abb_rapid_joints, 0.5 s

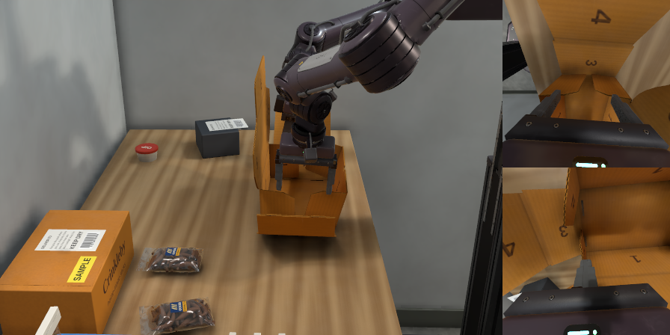R joints 2 37 -28 97 -51 -56 87, 409 -225 894, 21 -1 -98, 4 100 0, 0. L joints 50 32 -93 94 -52 -28 44, 366 46 901, 4 -21 -98, 100 -6 5, 97. Torso joints 945. Base. Camera 408 1242 1501, 5 -90 -42, -100 -5 -2
T_ROB_R: MoveAbsJ [1.7,37.3,-28.2,96.6,-51.4,-56.5,87.1], vmax, fine, tool0;
T_ROB_R: g_MoveTo 0.0;
T_ROB_L: MoveAbsJ [50.4,32.4,-93.3,93.9,-52.3,-28.3,44.1], vmax, fine, tool0;
T_ROB_L: g_MoveTo 96.7;
Set_torso [945.2];
Set_base [0.0,0.0,0.0];

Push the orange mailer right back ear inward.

T_ROB_R: MoveAbsJ [-3.7,40.3,-16.0,104.9,-65.8,-51.9,95.5], vmax, fine, tool0;
T_ROB_R: g_MoveTo 40.0;
T_ROB_L: MoveAbsJ [50.7,28.1,-91.8,85.8,-57.6,-21.6,44.9], vmax, fine, tool0;
T_ROB_L: g_MoveTo 97.0;
Set_base [0.1,-0.1,0.0];
